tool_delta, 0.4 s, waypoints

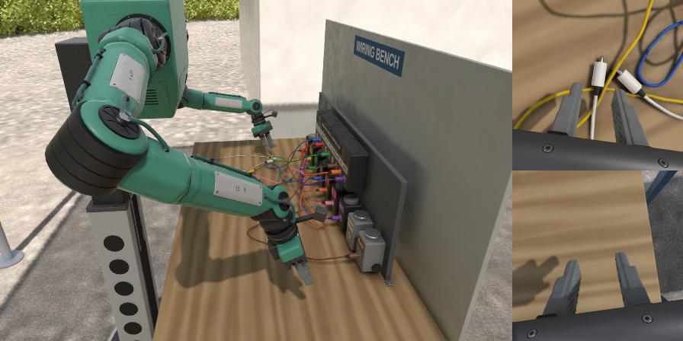R 103 581 661, 42 91 3, 8 0 -100, 36. L 52 692 1688, 36 91 -22, -52 0 -85, 30. Base. Camera 755, -1 44 90, 100 2 0

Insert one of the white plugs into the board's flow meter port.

R500500500 L522500522500500499492
